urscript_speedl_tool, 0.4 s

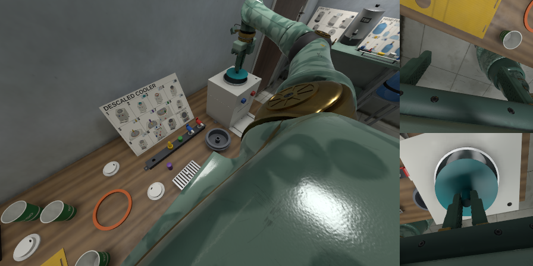R 195 342 667, -1 100 1, 73 0 68, 15. L -455 323 -248, -1 100 1, 61 0 79, 110. Base. Camera 670, 0 80 60, 100 0 0

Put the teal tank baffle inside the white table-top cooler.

speedl(in_tool([0.013, 0.005, 0.111, 0.00, -0.03, -0.02]), a=5) # right
rq_move(252) # right
speedl(in_tool([0.000, 0.000, 0.000, 0.00, 0.00, 0.00]), a=5) # left
rq_move(0) # left
set_base([0.000, 0.000, 0.000])
